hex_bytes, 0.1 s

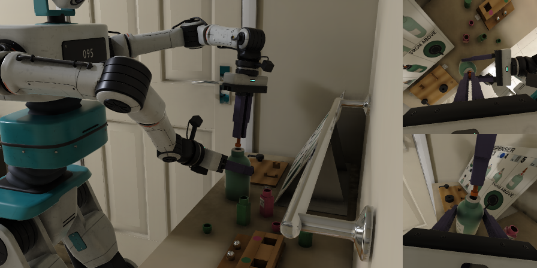R 103 410 1081, 72 42 56, 61 0 -79, 73. L 104 310 1080, -11 99 -9, -78 -14 -61, 9. Base. Camera 503, 0 28 96, 100 1 0

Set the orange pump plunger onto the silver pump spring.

800800800800800800817801800817800800800FFF800800800
